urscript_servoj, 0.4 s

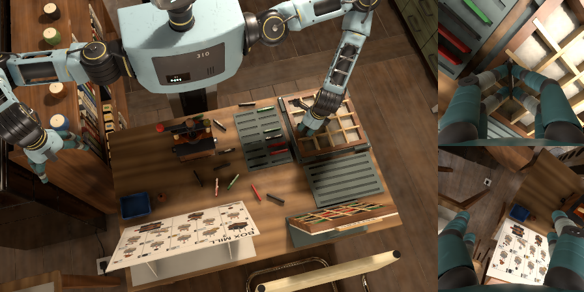R joints 97 102 -65 129 -70 115 91, 285 -394 353, 0 0 -100, -50 87 0, 112, tips 19 -66 131, 19 66 131, -19 66 131, -19 -66 131. L joints 49 103 -90 132 74 -55 -15, 243 372 49, -6 -7 -100, -68 73 -2, 0, tips 19 6 130, 19 -10 130, -19 -8 131, -19 8 130. Torso joints 750. Base. Camera 686 -37 1232, -35 6 -93, 23 97 -2
servoj([1.6865, 1.7812, -1.1389, 2.2466, -1.2282, 2.0032, 1.5867]) # right
rq_move(0) # right
set_thumb([0.019, -0.066, 0.131]) # right
set_index([0.019, 0.066, 0.131]) # right
set_middle([-0.019, 0.066, 0.131]) # right
set_ring([-0.019, -0.066, 0.131]) # right
servoj([0.8614, 1.8055, -1.5786, 2.3057, 1.2849, -0.9614, -0.2548]) # left
rq_move(255) # left
set_thumb([0.019, 0.006, 0.130]) # left
set_index([0.019, -0.010, 0.130]) # left
set_middle([-0.019, -0.008, 0.131]) # left
set_ring([-0.019, 0.008, 0.130]) # left
set_torso([0.750])
set_base([0.000, 0.000, 0.0000])

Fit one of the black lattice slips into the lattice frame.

servoj([0.8508, 1.7852, -1.5872, 2.2927, 1.2442, -0.9462, -0.2296]) # left
set_thumb([0.019, -0.021, 0.112]) # left
set_index([0.019, 0.032, 0.096]) # left
set_middle([-0.019, 0.033, 0.095]) # left
set_ring([-0.019, -0.031, 0.096]) # left
set_base([0.000, 0.000, 0.0001])
